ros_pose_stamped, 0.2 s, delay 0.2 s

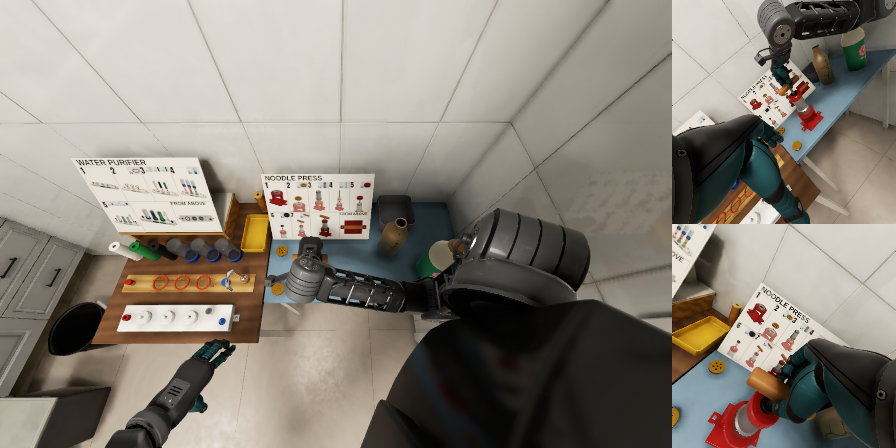R 372 -204 255, 3 -2 -100, 48 -88 3, 19, tips 14 29 124, 24 63 125, 6 63 125, -10 42 56. L 386 147 312, 1 0 -100, -24 97 0, 96, tips 15 12 123, 21 -106 124, 4 -106 125, -13 -107 122. Base. Head -60 63. Camera 192 -55 917, 23 -39 -89, -87 -50 0
right_pose: {position: {x: 0.3717, y: -0.2039, z: 0.2554}, orientation: {x: 0.969, y: 0.248, z: 0.010, w: 0.015}}
right_gripper: {position: 0.0191}
right_thumb: {thumb_x: 0.0144, thumb_y: 0.0288, thumb_z: 0.1239}
right_index: {index_x: 0.0242, index_y: 0.0626, index_z: 0.1253}
right_middle: {middle_x: 0.0058, middle_y: 0.0631, middle_z: 0.1248}
right_ring: {ring_x: -0.0101, ring_y: 0.0421, ring_z: 0.0563}
left_pose: {position: {x: 0.3855, y: 0.1468, z: 0.3120}, orientation: {x: -0.120, y: 0.993, z: 0.002, w: 0.003}}
left_gripper: {position: 0.0960}
left_thumb: {thumb_x: 0.0150, thumb_y: 0.0120, thumb_z: 0.1231}
left_index: {index_x: 0.0211, index_y: -0.1057, index_z: 0.1242}
left_middle: {middle_x: 0.0040, middle_y: -0.1062, middle_z: 0.1253}
left_ring: {ring_x: -0.0126, ring_y: -0.1069, ring_z: 0.1215}
base: {forward: 0.0000, left: 0.0000, turn_left: 0.000}
head: {pan: -1.047, tilt: 1.101}

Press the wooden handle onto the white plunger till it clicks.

right_pose: {position: {x: 0.3719, y: -0.2040, z: 0.2501}, orientation: {x: 0.969, y: 0.248, z: 0.010, w: 0.015}}
right_gripper: {position: 0.0019}
right_thumb: {thumb_x: 0.0204, thumb_y: 0.0720, thumb_z: 0.1019}
right_index: {index_x: 0.0198, index_y: 0.0397, index_z: 0.1153}
right_middle: {middle_x: 0.0050, middle_y: 0.0420, middle_z: 0.1137}
right_ring: {ring_x: -0.0101, ring_y: 0.0431, ring_z: 0.0568}
left_pose: {position: {x: 0.3852, y: 0.1467, z: 0.3118}, orientation: {x: -0.120, y: 0.993, z: 0.002, w: 0.003}}
base: {forward: -0.0001, left: 0.0001, turn_left: 0.000}
head: {pan: -1.045, tilt: 1.101}
